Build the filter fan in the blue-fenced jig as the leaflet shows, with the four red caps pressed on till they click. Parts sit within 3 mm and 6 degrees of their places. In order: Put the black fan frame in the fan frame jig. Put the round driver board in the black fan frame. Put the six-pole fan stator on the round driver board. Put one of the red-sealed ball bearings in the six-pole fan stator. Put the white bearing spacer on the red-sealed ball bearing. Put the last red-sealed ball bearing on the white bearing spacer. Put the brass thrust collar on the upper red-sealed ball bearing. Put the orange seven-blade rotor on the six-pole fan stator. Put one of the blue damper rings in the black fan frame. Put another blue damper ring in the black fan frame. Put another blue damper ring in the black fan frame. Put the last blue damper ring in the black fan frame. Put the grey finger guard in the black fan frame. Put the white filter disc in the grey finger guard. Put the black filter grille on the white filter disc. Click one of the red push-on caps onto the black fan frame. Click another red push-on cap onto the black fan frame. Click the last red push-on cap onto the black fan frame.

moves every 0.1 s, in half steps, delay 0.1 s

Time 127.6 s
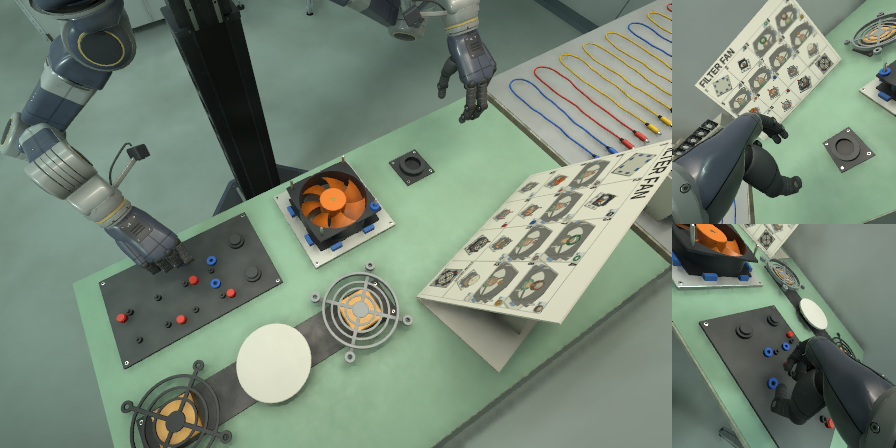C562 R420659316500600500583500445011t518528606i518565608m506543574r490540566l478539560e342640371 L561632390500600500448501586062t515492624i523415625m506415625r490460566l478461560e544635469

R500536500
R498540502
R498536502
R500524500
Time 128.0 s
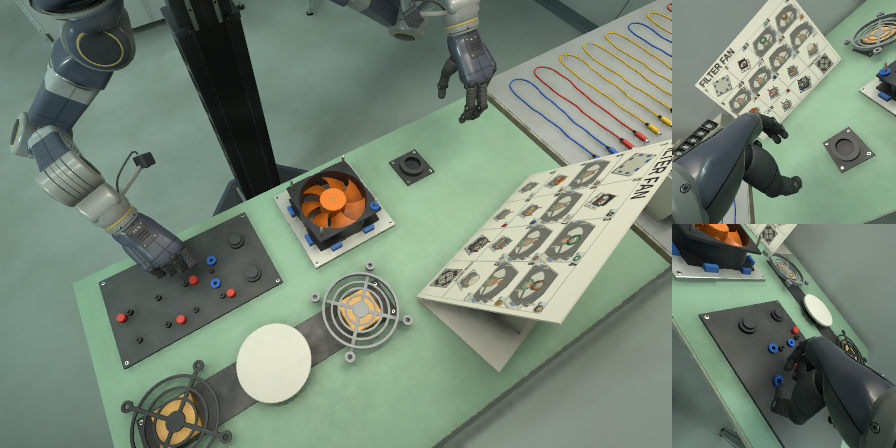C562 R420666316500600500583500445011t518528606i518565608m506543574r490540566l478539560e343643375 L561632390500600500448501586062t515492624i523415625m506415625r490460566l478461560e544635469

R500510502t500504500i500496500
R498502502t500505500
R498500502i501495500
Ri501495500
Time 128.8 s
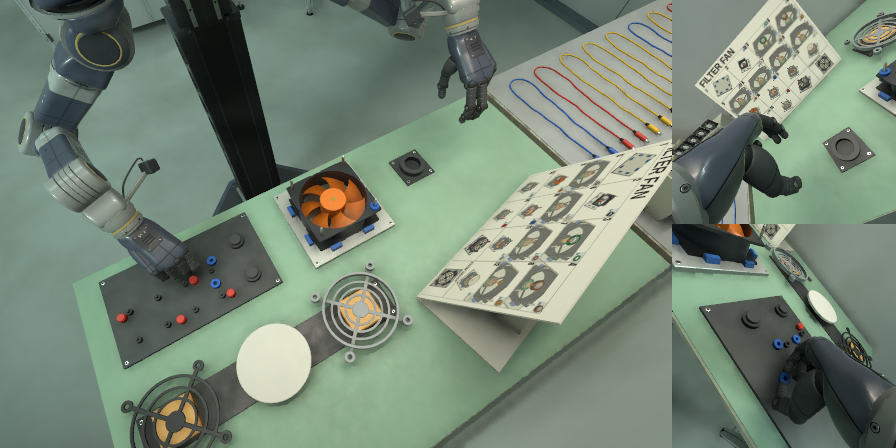C562 R420669316500600500583500445006t517531606i518561608m506543574r490540565l479539559e344644377 L561632390500600500448501586062t515492624i523415625m506415625r490460566l478461560e544635469

R498500500m500500497r500500497l500500497
Rm500500497
Rm500500497r500500497
R500500502500502500500i500496498m500500497r500501497l500501498
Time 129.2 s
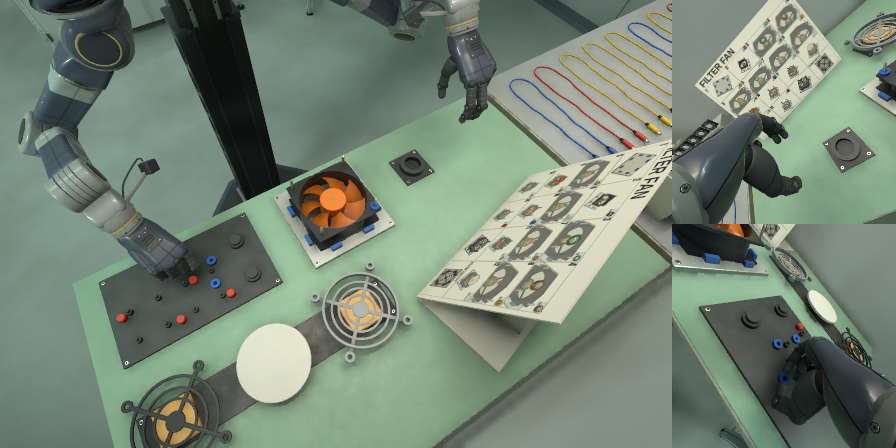C562 R420669315500600500583500445006t518532606i518561608m506543569r490540561l479539555e344644377 L561632390500600500448501586062t515492624i523415625m506415625r490460566l478461560e544635469

R500496502
R500490502m500500497
R500470502
R500452502m500501498r500501499l500501499
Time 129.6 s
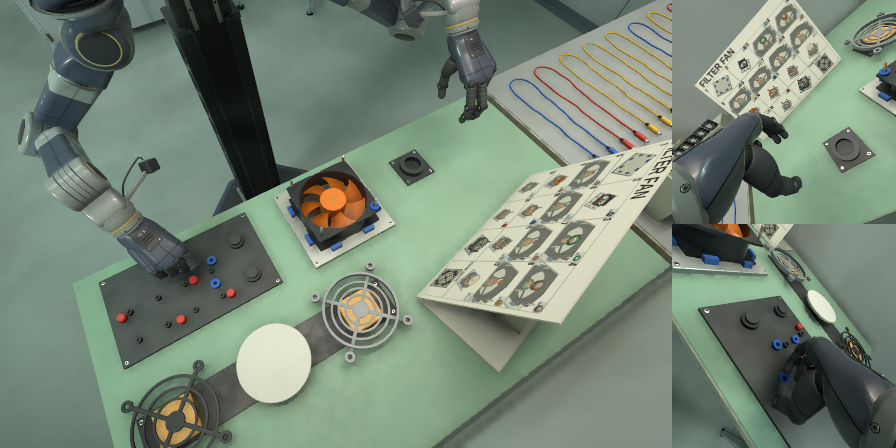C562 R420668316500600500583500444006t518532607i518561608m506543566r490541559l479540553e344644377 L561632390500600500448501586062t515492624i523415625m506415625r490460566l478461560e544635469

R506446502
R514444502e492472454
R522448504500502500500e496470446
R530452506
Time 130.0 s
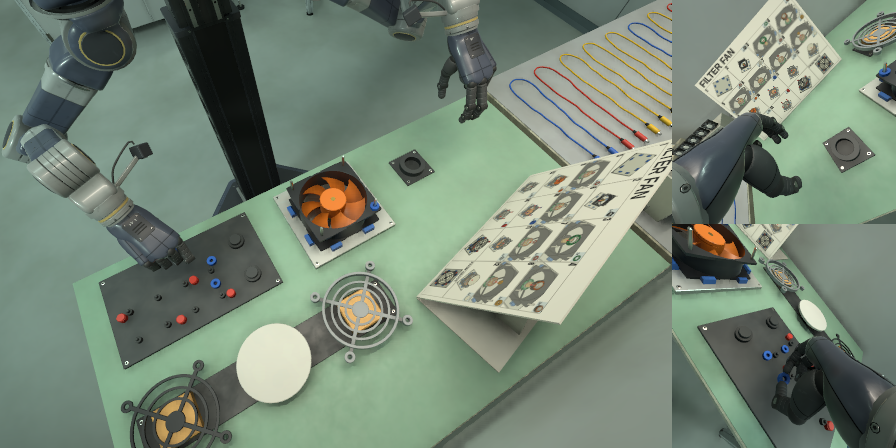C562 R422657316500600500583500444006t518532607i518561608m506544564r490542558l478541552e342639368 L561632390500600500448501586062t515492624i523415625m506415625r490460566l478461560e544635469

R542456508500502500500
R552462508
R562470510500502500500
R570474510
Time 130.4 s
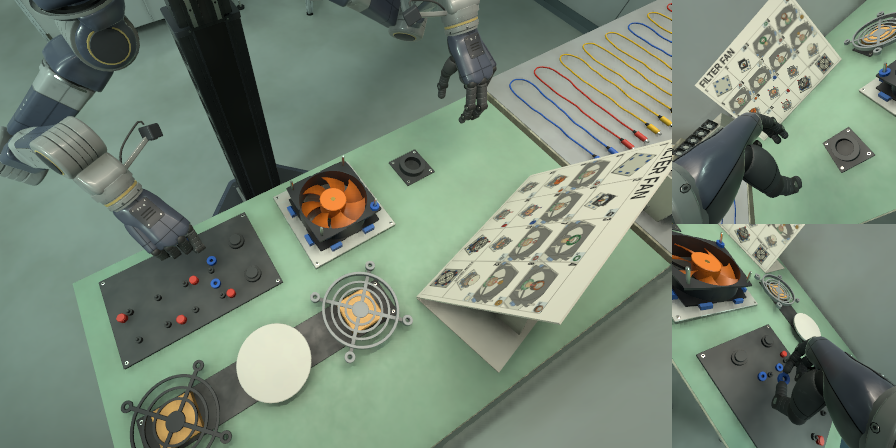C562 R430648317500600500582500443006t518532607i518561608m506544564r490542558l478541552e346633354 L561632390500600500448501586062t515492624i523415625m506415625r490460566l478461560e544635469

R578480510500504498500
R586488514e566474428
R594492516498502500500
R600496514498504500500
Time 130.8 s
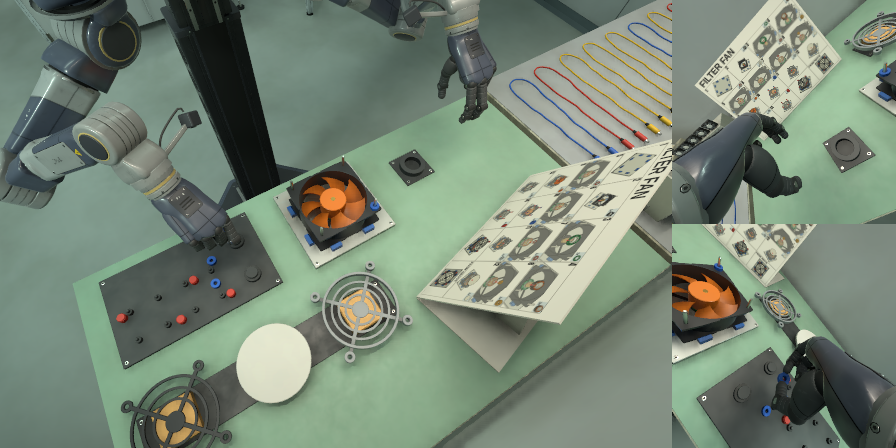C562 R449643319500600500581500441006t518532607i518561608m506544564r490542558l478541552e358628337 L561632390500600500448501586062t515492624i523415625m506415625r490460566l478461560e544635469

R602500514500504498500
R602500516e600480458
R600500516500502498500e598476466
R594502514500504498500
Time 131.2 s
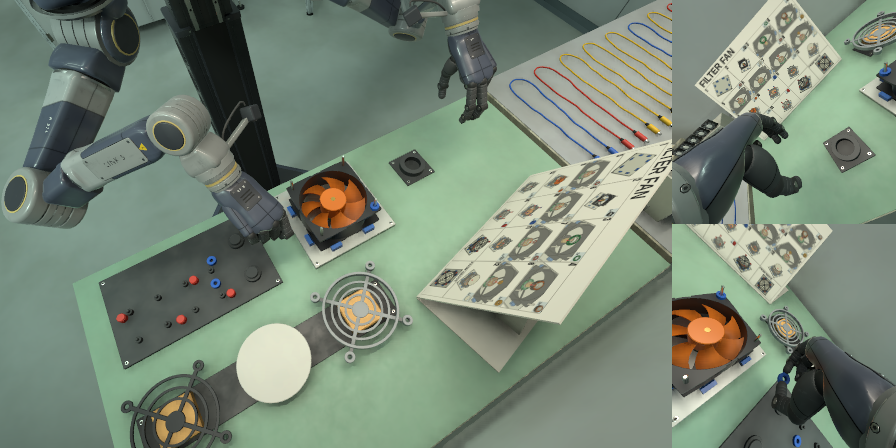C562 R472643322500600500579500439006t518532607i518561608m506544564r490542558l478541552e380623325 L561632390500600500448501586062t515492624i523415625m506415625r490460566l478461560e544635469

R576506512
R556506510
R532510506498500500500
R512514502
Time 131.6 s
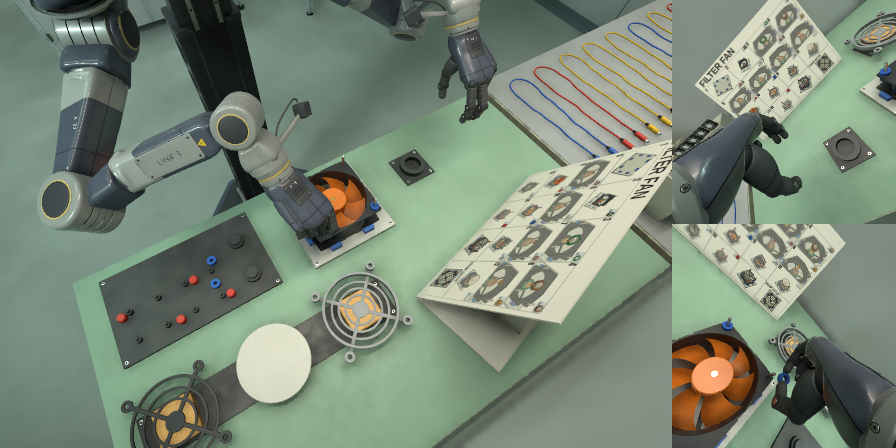C562 R489644324500600501578501437006t518532607i518561608m506544564r490542558l478541552e398620322 L561632390500600500448501586062t515492624i523415625m506415625r490460566l478461560e544635469

R500510500
R498502500
hold
R498500502
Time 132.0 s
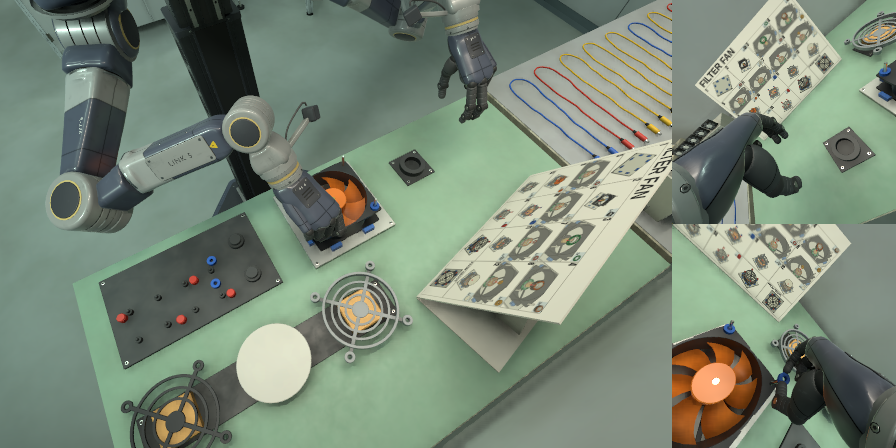C562 R492646325500600500578500437006t518532607i518561608m506544564r490542558l478541552e399621322 L561632390500600500448501586062t515492624i523415625m506415625r490460566l478461560e544635469

Rt499503498r499501499
hold
hold
hold
hold
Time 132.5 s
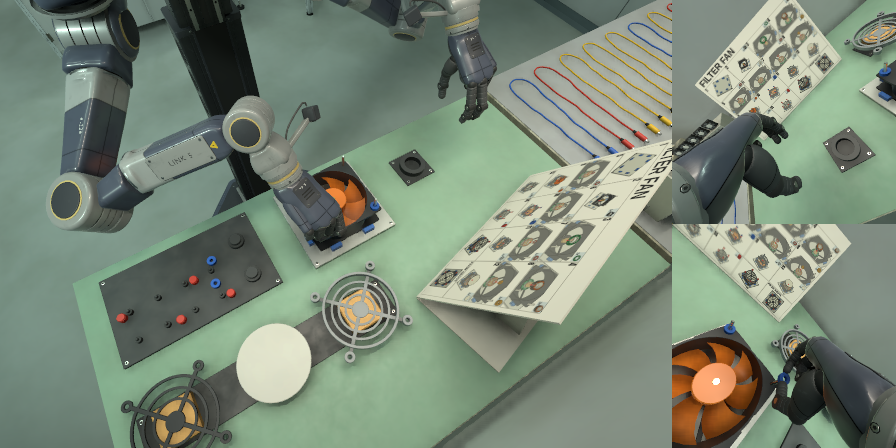C562 R492646325500600500578500437006t518532606i518561608m506544564r490542557l478541552e399621322 L561632390500600500448501586062t515492624i523415625m506415625r490460566l478461560e544635469

R496504500
R496510500
R496514500
R498516500
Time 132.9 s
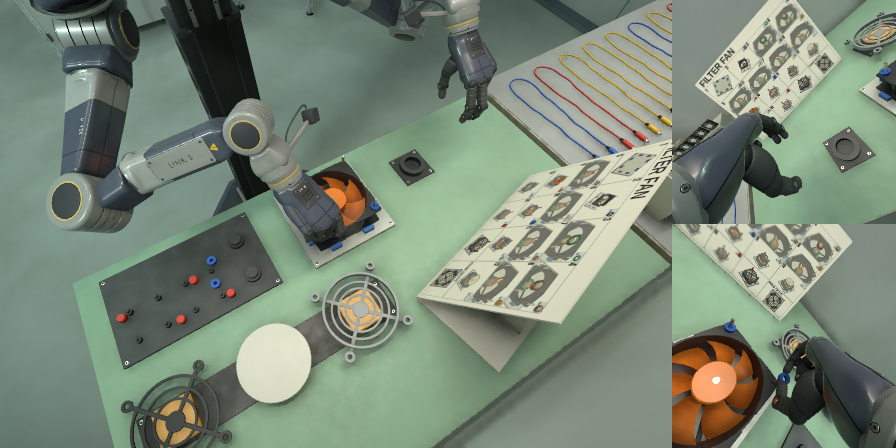C562 R492648325500600500578500437006t518532606i518561608m506544564r490542557l478541552e399622322 L561632390500600500448501586062t515492624i523415625m506415625r490460566l478461560e544635469

R498522500e494506502
R498528502
R498528502
R498522500t500502499i501496498
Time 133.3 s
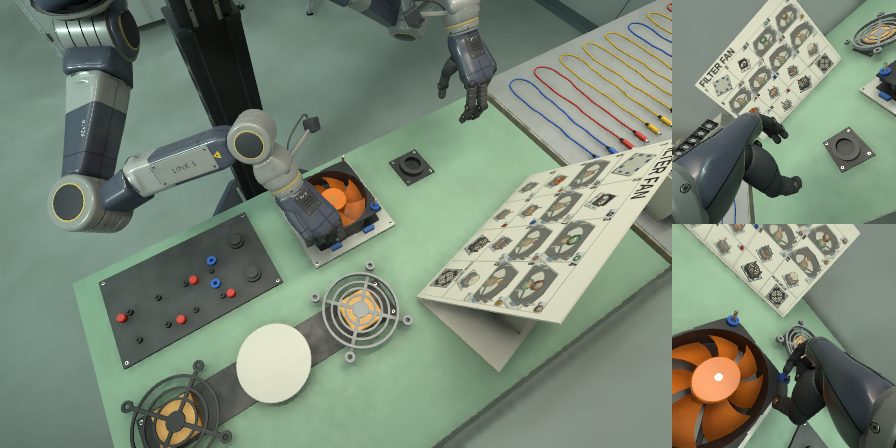C562 R492653325500600500578500437006t518532606i518561608m506544564r490542557l478541552e398624323 L561632390500600500448501586062t515492624i523415625m506415625r490460566l478461560e544635469

R496512500t500501500i500499500
Rt500499500i500501500
Rt500497500i500502500
Rt500496501i500503500
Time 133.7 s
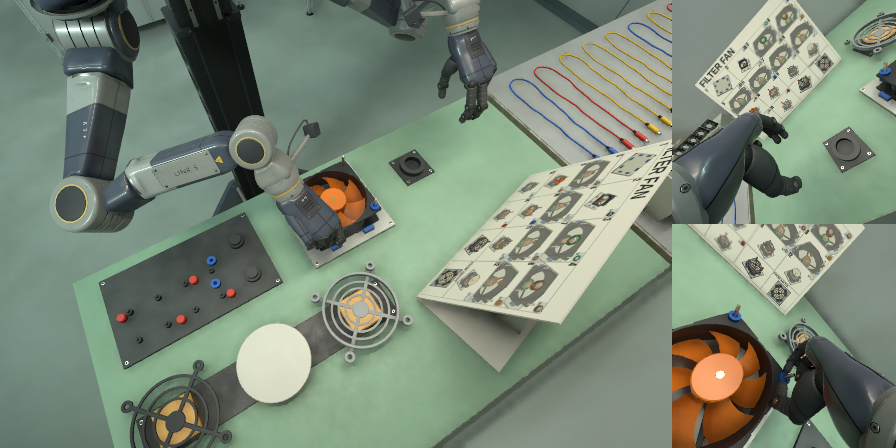C562 R492656325500600500578500437007t518531606i518562608m506544564r490542557l478541552e397626324 L561632390500600500448501586062t515492624i523415625m506415625r490460566l478461560e544635469

hold
Rt500499500i500503500m500500502r500499501l500500501
Rm500499505r500500502l500500503
Rm500500506r500498506
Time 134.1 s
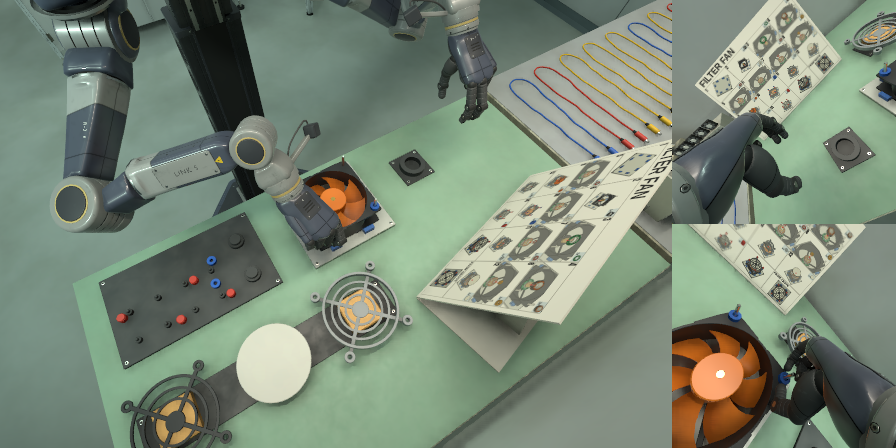C562 R492656325500600500578500437012t518528607i518565608m506544565r490542558l478541553e397626324 L561632390500600500448501586062t515492624i523415625m506415625r490460566l478461560e544635469

Rm500500506l501498505
Rm500500505r500499505l501498503
Rr500500502l501499503
Rr500500502
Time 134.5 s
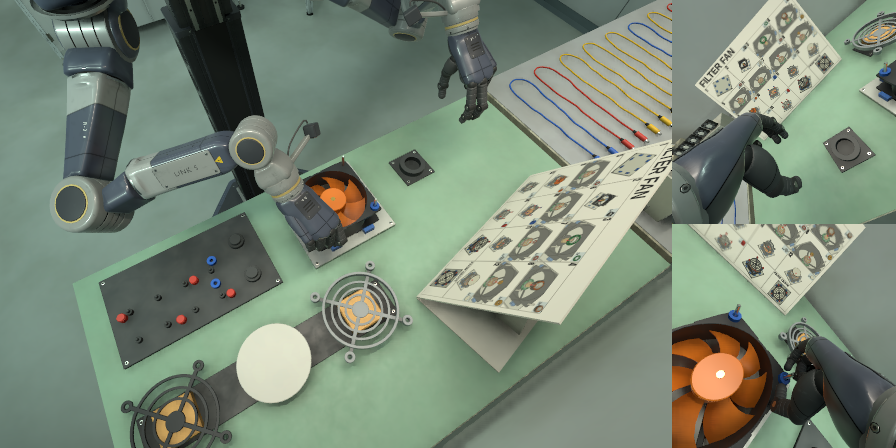C562 R492656325500600500578500437012t518528606i518566608m506544572r490540563l478539557e397626324 L561632390500600500448501586062t515492624i523415625m506415625r490460566l478461560e544635469

R498496500l500500502
R498482500m500500501
R498468500r500500501
R492462500
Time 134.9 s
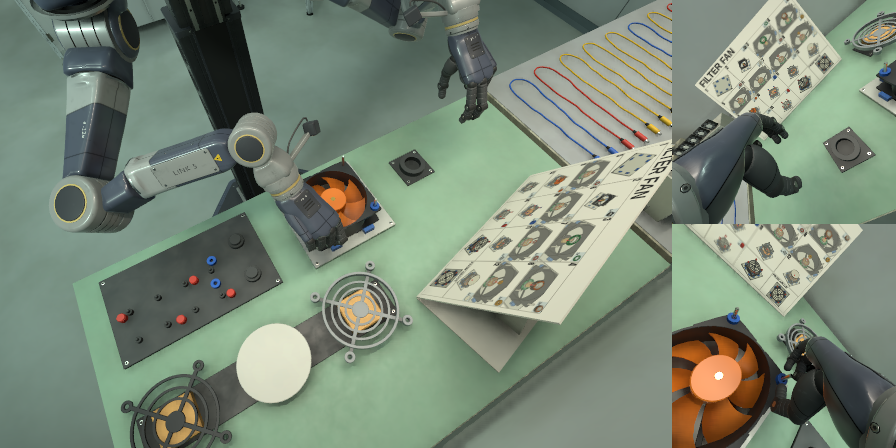C562 R492654324500600500578500437012t518528606i518566608m506544574r490540565l478539559e397625324 L561632390500600500448501586062t515492624i523415625m506415625r490460566l478461560e544635469

R482462500500496500500
R464466496500492500500e468484494
R446472492500490500500e446490498
R424478488500488500500e424502508
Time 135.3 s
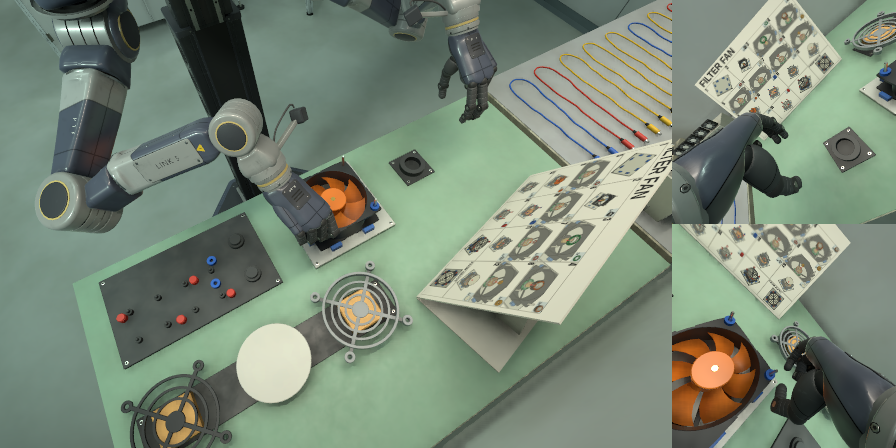C562 R486646324500600500580500441012t518528606i518566608m506544574r490540566l478539560e394622322 L561632390500600500448501586062t515492624i523415625m506415625r490460566l478461560e544635469

R408484488500484500500e406512520
R400492486502480500500e396516534
R396496484502478500500e396518546
R400502486500480500500e406522554
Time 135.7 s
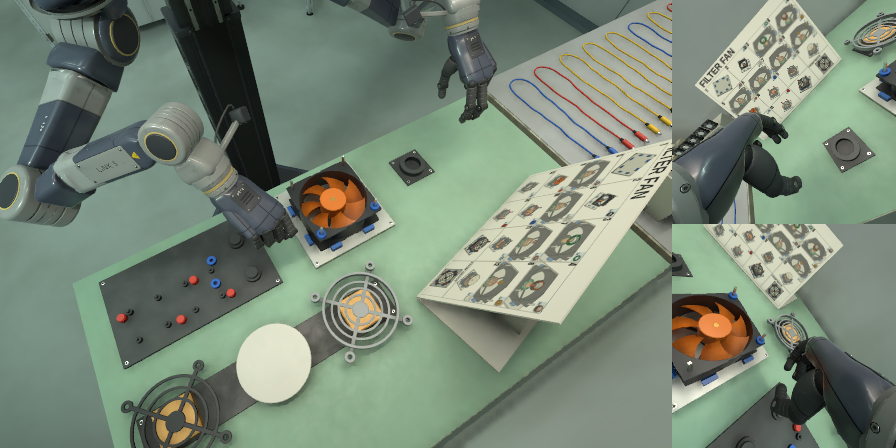C562 R469643321500600500587500450012t518528606i518566608m506544574r490540566l478539560e374623327 L561632390500600500448501586062t515492624i523415625m506415625r490460566l478461560e544635469

R410506488500482500500e420520556
R420512488500482502500
R426520488500484502500
R438528492502486500500
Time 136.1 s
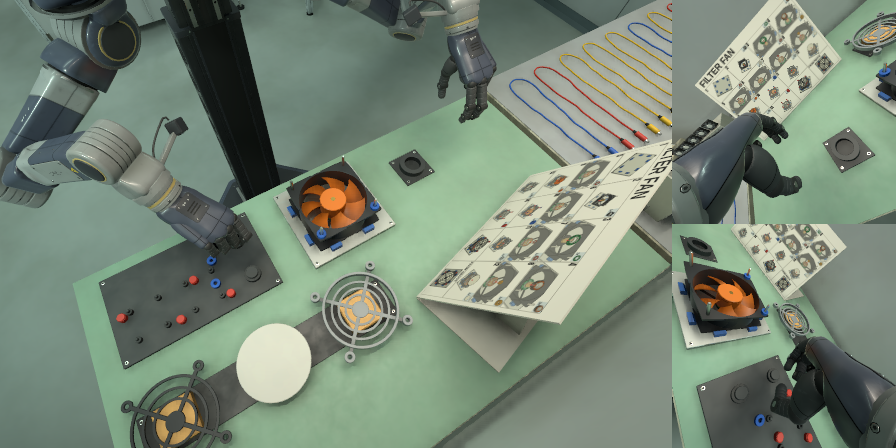C562 R447645318500600500594500465012t518528606i518566608m506544574r490540566l478539560e356628339 L561632390500600500448501586062t515492624i523415625m506415625r490460566l478461560e544635469

R450532494502488500500
R460540494500490502500
R470544496500492502500
R484542498500494500500
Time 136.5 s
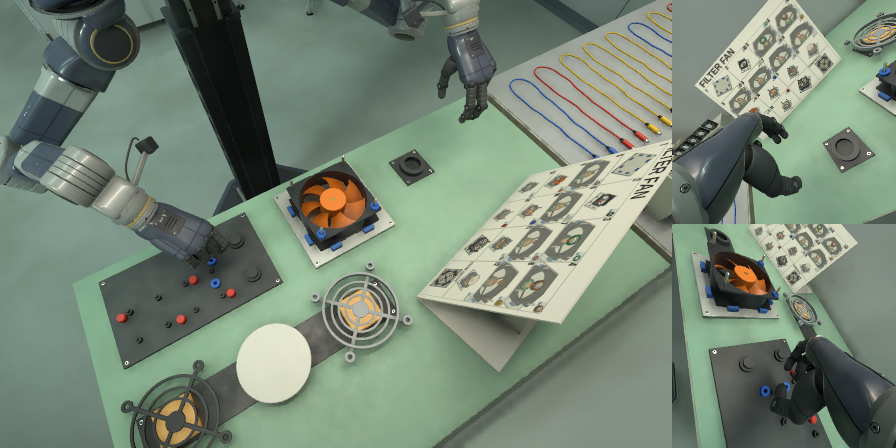C562 R437652316501600500596500472012t518528606i518566608m506544574r490540566l478539560e349634351 L561632390500600500448501586062t515492624i523415625m506415625r490460566l478461560e544635469

R492534500500496500500e496512518
R496518502
hold
hold
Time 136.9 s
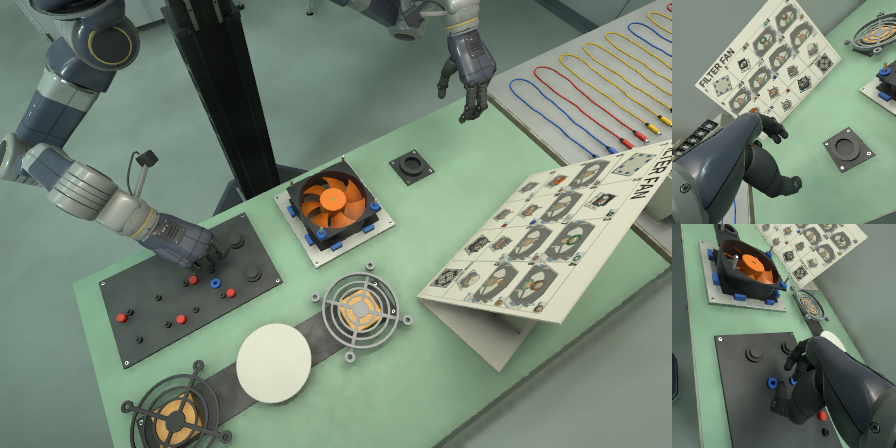C562 R435659316500600501597500475012t518528606i518566608m506544574r490540566l478539560e348637356 L561632390500600500448501586062t515492624i523415625m506415625r490460566l478461560e544635469

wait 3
R500520502498498500500
R500538502498496502500
R500542500
R500536502
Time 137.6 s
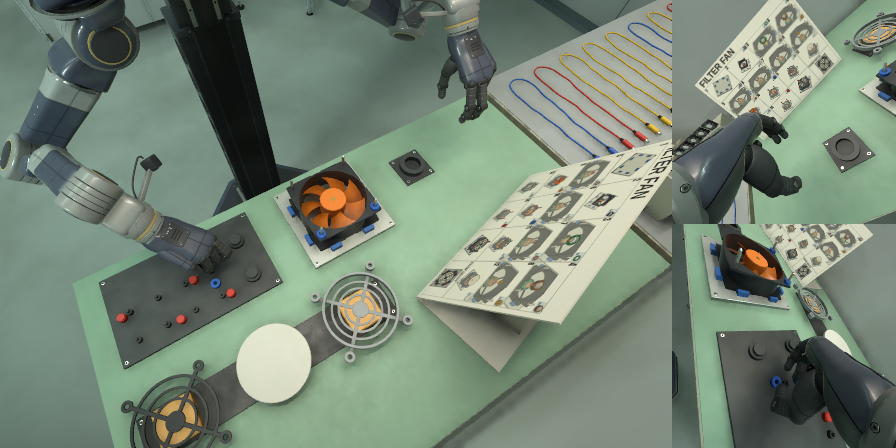C562 R435662316500600500597500476012t518528606i518566608m506544574r490540566l478539560e348639358 L561632390500600500448501586062t515492624i523415625m506415625r490460566l478461560e544635469

R498522502
R498510500t500504500i500495500
Rt500505500
R498502502i500495500
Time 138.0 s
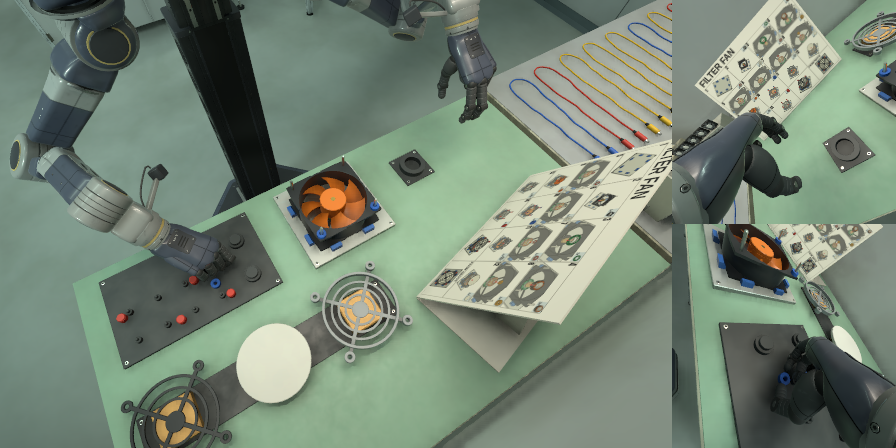C562 R435669316500600500597500477010t518529606i518565608m506544574r490540566l478539560e349642360 L561632390500600500448501586062t515492624i523415625m506415625r490460566l478461560e544635469

Rt499501500
Rt500499499i501497498m500500499r500500499l501500499
Rt500500499i501496498m500500497r500500497l501500497
Rt501502498i501496498
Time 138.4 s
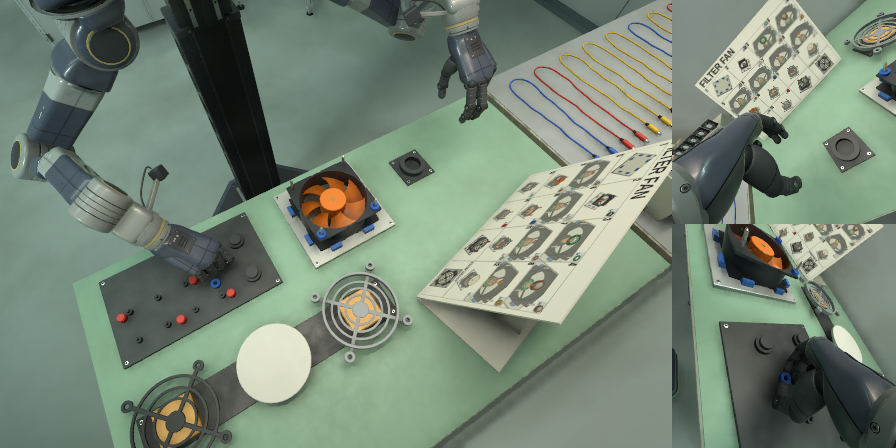C562 R435669316500600500597500477006t517532607i518562608m506544574r490540566l478539560e349642361 L561632390500600500448501586062t515492624i523415625m506415625r490460566l478461560e544635469

Rt500504499m500500497r500500497
Rm500500497r500500497l500500498
Rt500501499i500497499m500500497l500500498
Rm500500497r500501498l500501498
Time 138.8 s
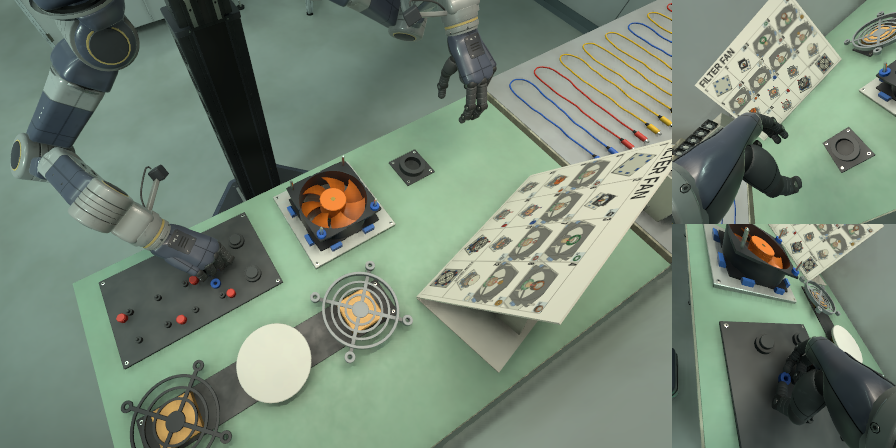C562 R435669316499600500597501477006t518532606i518561608m506544570r490540562l479539556e349642361 L561632390500600500448501586062t515492624i523415625m506415625r490460566l478461560e544635469

hold
R500492500
R500482502
R500466504500502500500
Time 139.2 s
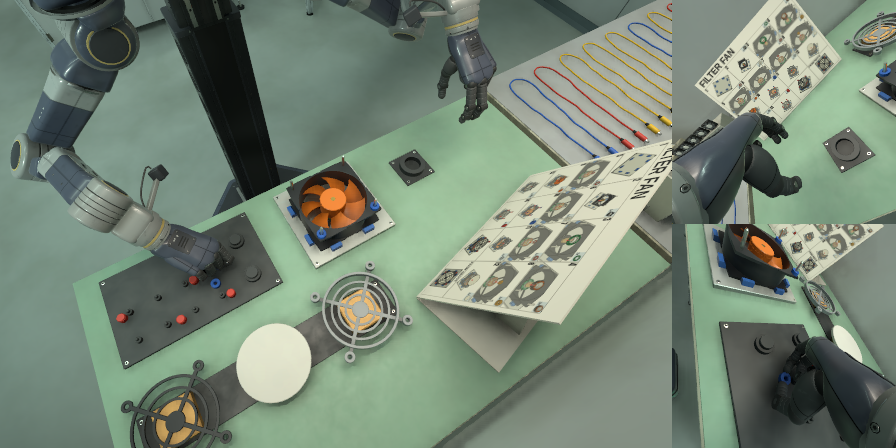C562 R435669316499600500597500477006t518531606i518561608m507544567r490541560l478540555e349642360 L561632390500600500448501586062t515492624i523415625m506415625r490460566l478461560e544635469

R502450504500504500500
R508442508500504498500e496472468
R516444514500506498500
R524450522500506500500
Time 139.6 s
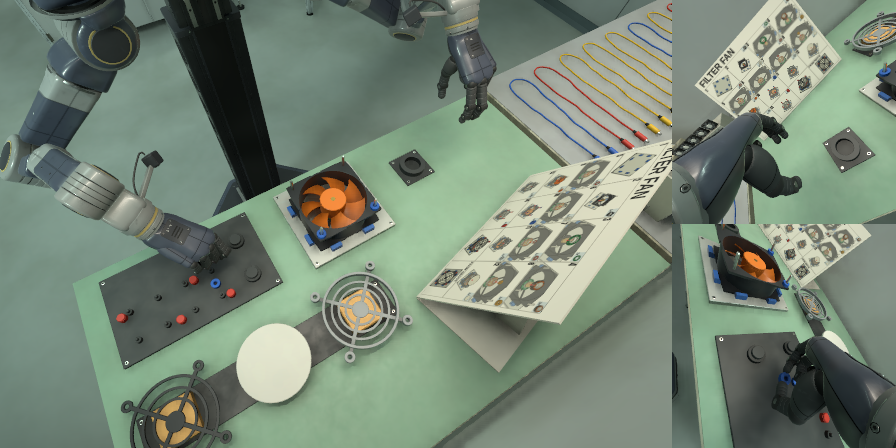C562 R436659316500600500597500475006t518531606i518561608m507544567r490541560l478540554e348638355 L561632390500600500448501586062t515492624i523415625m506415625r490460566l478461560e544635469

R532456526500508500500
R538462532500508500500
R544468536500508500500
R552472542500510500500
